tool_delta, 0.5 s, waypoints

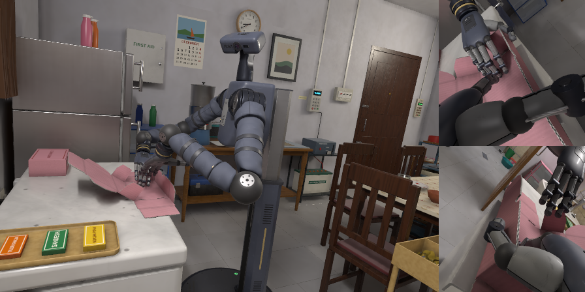R -289 428 1200, -1 98 -21, 35 -20 -91, 16, tips 77 78 72, 22 109 123, 2 108 125, -12 107 122, -29 103 103. L -185 361 993, 2 99 -12, 52 -11 -85, 96, tips 122 -1 32, 27 -143 97, 4 -151 105, -18 -144 97, -39 -120 89. Base. Camera 1281, 2 19 98, 99 -10 0

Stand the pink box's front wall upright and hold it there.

R500497505503501500484t487506503i498495502m507489502r500500500l497500500 L509583517528505487500t500500499i500500500m500498497l500500498 B500500500
